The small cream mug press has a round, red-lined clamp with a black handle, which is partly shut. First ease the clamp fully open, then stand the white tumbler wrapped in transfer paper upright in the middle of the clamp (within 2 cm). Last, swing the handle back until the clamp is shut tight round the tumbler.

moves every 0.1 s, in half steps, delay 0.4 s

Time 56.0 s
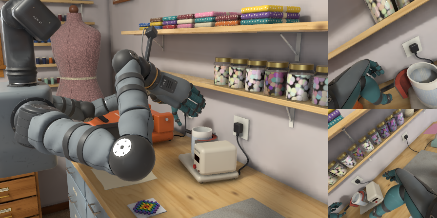C513 R508542466518547586592523468096t515488623i521606624m504606625r487607622l472604602e480553380 L519586575541591506424537447059t515493625i520420625m504417625r488416622l473420609e417573552

L510534503t500495500i500504500m500505500r500505500l500505500
L509530501t500495500i500504500m500505500r500505500l500505500
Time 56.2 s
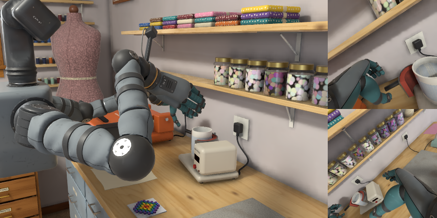C513 R508542466518547586592523468096t515488623i521606624m504606625r487607622l472604602e480553380 L518588578541591509424539448055t515491625i521423625m504419625r488418622l473421609e415574552

L508524502t500495500i500504500m500505500r500505500l500505500
L506520501t500495500i500504500m500505500r500505500l500505500
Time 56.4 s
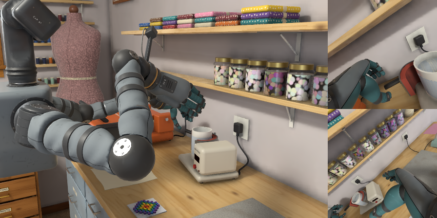C513 R508542467518547586592523468096t515488623i521606624m504606625r487607622l472604602e480553380 L519593581541591511424540448048t515488625i521427625m504423625r488422622l473424609e416576551

L504516500t500495500i500504500m500505500r500505500l500505500
L504514500t500495500i500504500m500505500r500505500l500505500
